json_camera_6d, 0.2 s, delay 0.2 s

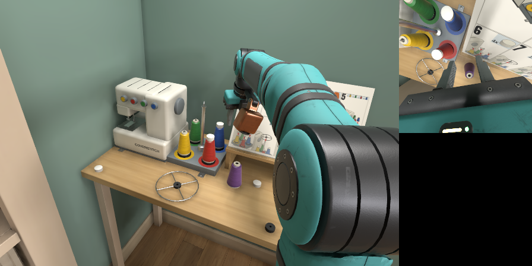R 131 -42 889, -8 72 69, 98 -6 18, 43. Base. Camera 632, 4 -86 -51
{"arm": {"position": [0.131, -0.042, 0.889], "rotation": [-0.170, -0.692, 0.701, 0.982, -0.061, 0.178], "gripper": 0.043}, "base": [0.000, 0.000, 0.000]}

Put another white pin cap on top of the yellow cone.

{"arm": {"position": [0.188, 0.051, 0.868], "rotation": [0.002, -0.825, 0.565, 0.999, 0.027, 0.035], "gripper": 0.043}, "base": [0.000, 0.000, 0.000]}
